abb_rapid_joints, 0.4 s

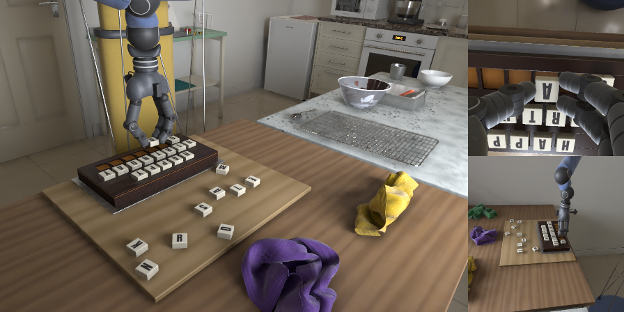R joints 69 52 -104 119 -69 -27 54, 535 -269 82, 2 0 -100, -17 99 -1, 24, tips 0 -23 177, 15 24 178, -15 23 178. Torso joints 884. Base. Camera 1334 -627 475, -69 56 -46, 61 79 4
MoveAbsJ [69.2,51.7,-103.6,119.1,-69.0,-26.8,54.4], vmax, fine, tool0;
g_MoveTo 23.8;
Set_thumb [0.0,-22.9,176.5];
Set_index [15.2,23.6,177.8];
Set_middle [-15.2,23.4,177.9];
Set_torso [884.1];
Set_base [0.0,0.0,0.0];

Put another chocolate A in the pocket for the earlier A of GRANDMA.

MoveAbsJ [68.9,51.8,-103.5,118.8,-68.6,-26.5,53.7], vmax, fine, tool0;
g_MoveTo 9.1;
Set_thumb [0.0,-17.8,174.8];
Set_index [15.2,19.1,176.8];
Set_middle [-15.2,19.3,177.0];
